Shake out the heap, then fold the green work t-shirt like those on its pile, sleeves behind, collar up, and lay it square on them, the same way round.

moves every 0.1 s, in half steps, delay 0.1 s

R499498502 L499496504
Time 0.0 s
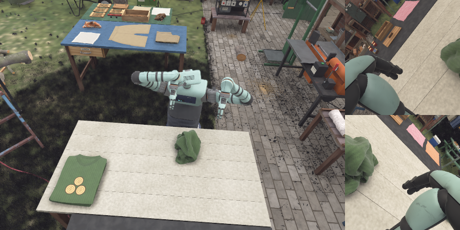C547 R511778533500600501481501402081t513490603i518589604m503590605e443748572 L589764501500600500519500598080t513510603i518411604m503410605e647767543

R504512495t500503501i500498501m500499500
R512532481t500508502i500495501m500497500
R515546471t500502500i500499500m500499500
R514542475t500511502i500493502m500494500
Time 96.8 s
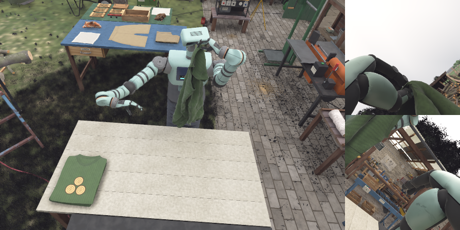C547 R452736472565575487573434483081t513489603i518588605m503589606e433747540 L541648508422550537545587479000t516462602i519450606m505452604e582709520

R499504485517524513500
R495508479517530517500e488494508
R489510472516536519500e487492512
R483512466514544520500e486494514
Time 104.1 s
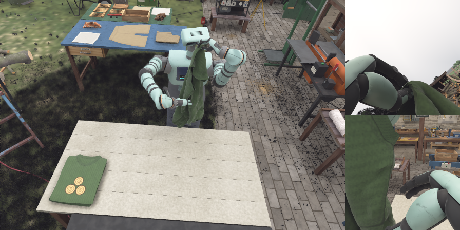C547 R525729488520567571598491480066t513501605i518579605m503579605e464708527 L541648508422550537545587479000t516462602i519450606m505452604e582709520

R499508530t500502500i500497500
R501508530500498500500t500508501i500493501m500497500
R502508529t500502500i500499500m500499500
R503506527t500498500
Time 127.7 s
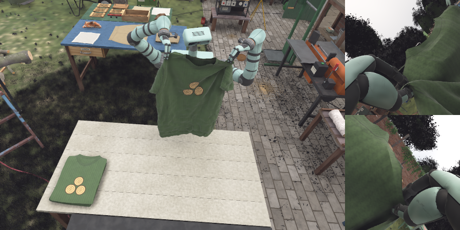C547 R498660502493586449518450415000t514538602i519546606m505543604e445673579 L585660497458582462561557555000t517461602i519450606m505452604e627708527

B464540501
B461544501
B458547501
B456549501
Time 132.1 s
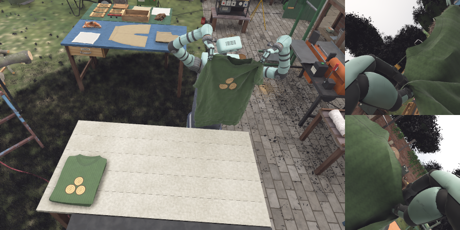C547 R566693553493586449519451415000t514538602i519546606m505543604e509709618 L653693549458582462560557556000t517461602i519450606m505452604e713736583

R499538504e500548478 L499538504e507540492
R499540502e501548481 L500538504e507540492
R499542502e501550479 L501540503e507542492
R501540503e502550477 L499540502e505542491
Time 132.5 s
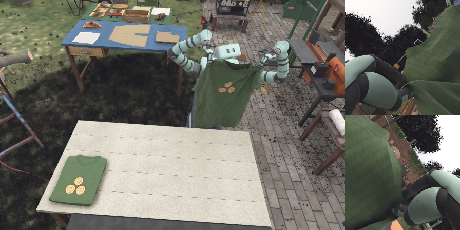C547 R566701553493586449519451415000t514538602i519546606m505543604e509720614 L653701549458582462560557556000t517461602i519450606m505452604e715745582

R501536503e505548476 L499536502e502540488
R499536504e505548476 L499536504e502540488
R499536504e504548478 L500536504e502540488
R500538504e504548478 L500538504e502542488
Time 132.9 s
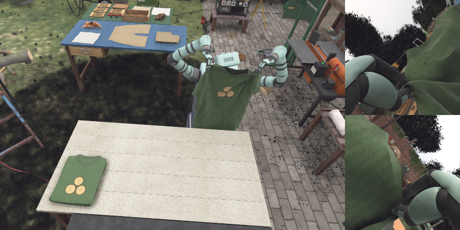C547 R566712553493586449519451415000t514538602i519546606m505543604e509731610 L653712549458582462560557556000t517461602i519450606m505452604e716754580

R500538504e503550475 L500538504e502542488
R500534504e506548472 L500534504e500540487
R500534504e508550467 L498534506e500540489
R500534506e511554459 L498534506e498540489
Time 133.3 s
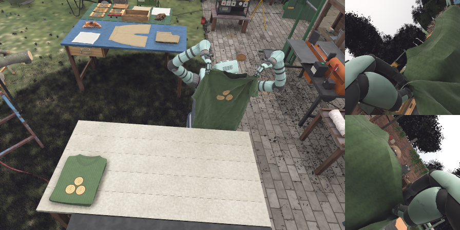C547 R566721553493586449519451415000t514538602i519546606m505543604e510742605 L653721549458582462560557556000t517461602i519450606m505452604e717762578

R497534507e514556452 L500534506e497542486
R499528508e518554451 L502530507e494538487
R501522509498500499500e523548455 L501522509e490534488
R501514509e520536465 L500512511e491524490
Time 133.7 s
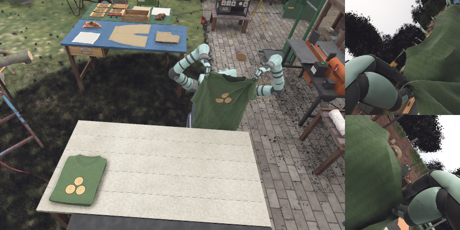C547 R566728554494586449519451415000t514538602i519546606m505543604e513753596 L653728549458582462560557556000t517461602i519450606m505452604e717771576

R498504510e513520477 L500504511497500501500e499514497
R500496513497500501500e504506489 L500496513e504506501
Re499504491 Le503504499
hold
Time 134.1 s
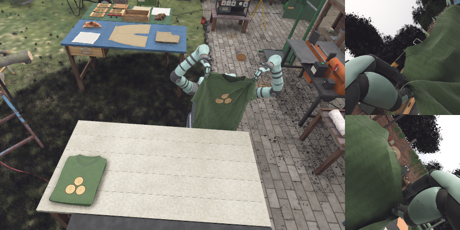C547 R566729556493585448519450416000t514538602i519546606m505543604e516758592 L653729552457582461560558555000t517461602i519450606m505452604e716773576

hold
hold
hold
hold
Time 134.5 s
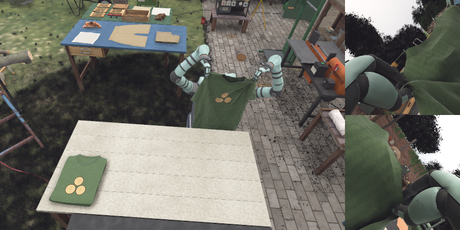C547 R566729555493585448519450415000t514538602i519546606m505543604e516758592 L653729551457582461560557556000t517461602i519450606m505452604e716773576

hold
hold
hold
hold
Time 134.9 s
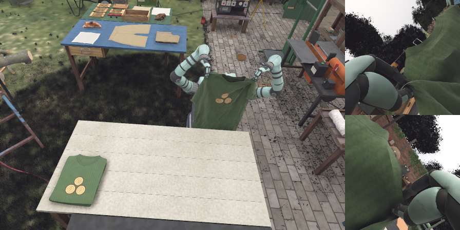C547 R566729555493585448519450416000t514538602i519546606m505543604e516758592 L653729551457582461560558556000t517461602i519450606m505452604e716773576

hold
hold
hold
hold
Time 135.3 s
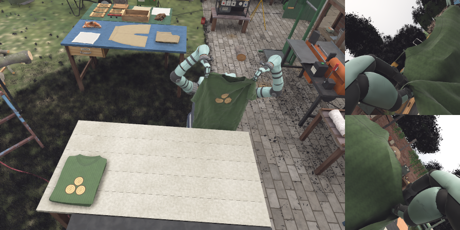C547 R566729555493585448519450416000t514538602i519546606m505543604e516758592 L653729551457582461560558556000t517461602i519450606m505452604e716773576

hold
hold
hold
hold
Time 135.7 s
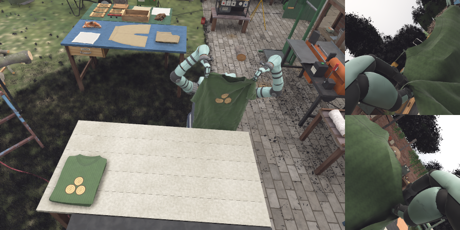C547 R566729555493585448519450415000t514538602i519546606m505543604e516758592 L653730551457582461560557556000t517461602i519450606m505452604e716773576

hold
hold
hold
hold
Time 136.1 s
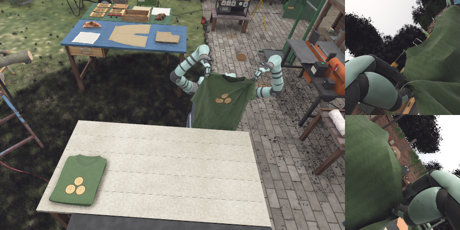C547 R566729555493585448519450415000t514538602i519546606m505543604e516758592 L653730551457582461560557556000t517461602i519450606m505452604e716773576

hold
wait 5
R499488508 L499488508498500499500e502494505
R499470515498500499500e496474518 L500470513e508474518
R500454517e486452537 L500452517498500499500e511458528
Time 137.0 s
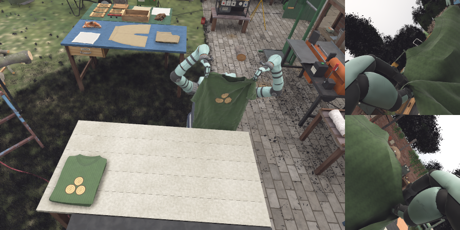C547 R566728555493585448519450415000t514538602i519546606m505543604e516757592 L653728551458582461560558555000t517461602i519450606m505452604e716772577

R499448515e484444543 L499446515e512452526
R499454504e487448536 L499454504e510458519
R500468489e486456527 L500468489e511466515
R498486482503500499500e486472514 L499486480502500501500e512480509
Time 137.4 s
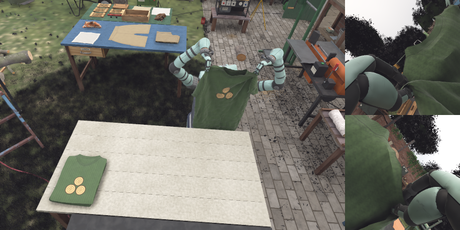C547 R566717558493585447519449416000t514538602i519546606m505543604e513745602 L653717554458581460560558555000t517461602i519450606m505452604e718761583

R499500487e492492503 L499500485
R500502496502500501500
hold
L500492506500500500500
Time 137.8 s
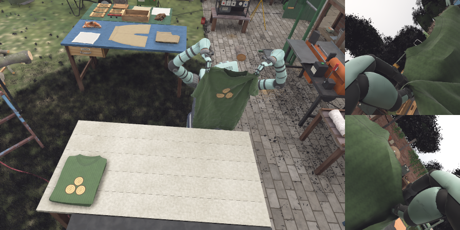C547 R566717555493586449519451415000t514538602i519546606m505543604e511742604 L653718551457582461560558555000t517461602i519450606m505452604e720760584

R499494508
hold
L499496504
hold
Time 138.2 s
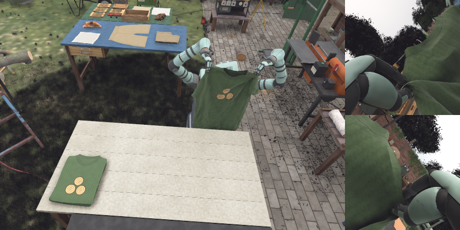C547 R566717555493585448519450415000t514538602i519546606m505543604e511742605 L653717551457582461560558555000t517461602i519450606m505452604e720759584

hold
B505500500
B516500500
B527500499
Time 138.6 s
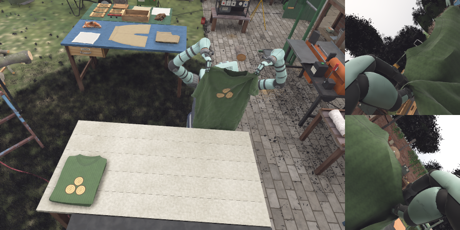C547 R566717555493585448519450415000t514538602i519546606m505543604e511742604 L653717551457582461560558555000t517461602i519450606m505452604e719759583

B537500499
B546500499
B553500499
B557499499
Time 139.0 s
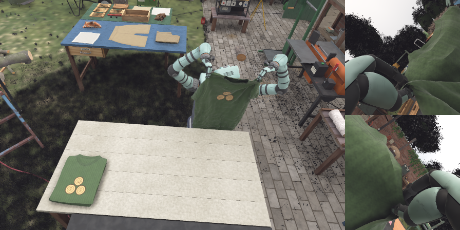C547 R565717536493586449518450415000t514538602i519546606m505543604e510742588 L652717531457582462560558555000t517461602i519450606m505452604e718760567

B558499499
B556500499
B551500499
B545500499
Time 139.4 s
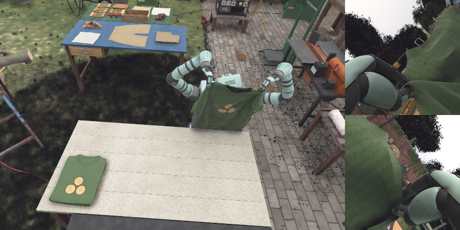C547 R563717510493586449518451415000t514538602i519546606m505543604e509742564 L650717506457582462561557555000t517461602i519450606m505452604e717759542

B536500499
B526500500
B514500500
hold
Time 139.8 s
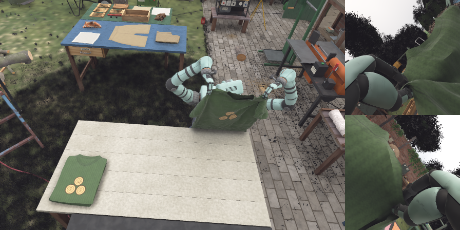C547 R562717497493586449518451415000t514538602i519546606m505543604e508741548 L649717492457582462561557555000t517461602i519450606m505452604e716759526

hold
hold
hold
hold
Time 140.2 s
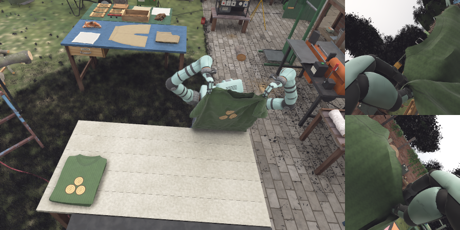C547 R562717498493585448518450415000t514538602i519546606m505543604e508741547 L649717493457581461561558554000t517461602i519450606m505452604e716759525

hold
hold
hold
hold
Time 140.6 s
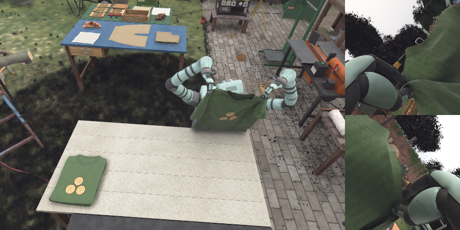C547 R562717497493585449518450415000t514538602i519546606m505543604e508742547 L649717492457582462561558555000t517461602i519450606m505452604e716759524

hold
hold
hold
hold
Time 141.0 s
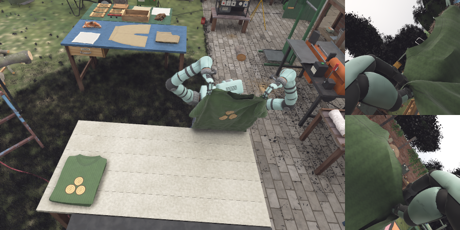C547 R562717497493585449518450415000t514538602i519546606m505543604e508742547 L649717492457582462561558555000t517461602i519450606m505452604e716759524

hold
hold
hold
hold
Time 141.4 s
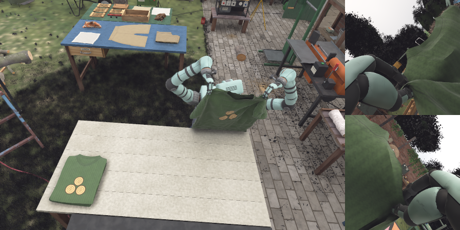C547 R562717497493585448518450415000t514538602i519546606m505543604e508742547 L649717492457582462561558555000t517461602i519450606m505452604e716759524

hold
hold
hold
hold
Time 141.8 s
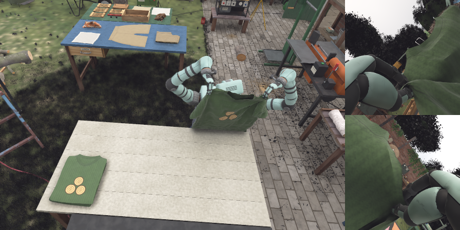C547 R562717497493585449518450415000t514538602i519546606m505543604e508742547 L649717492457582462561558555000t517461602i519450606m505452604e716759524

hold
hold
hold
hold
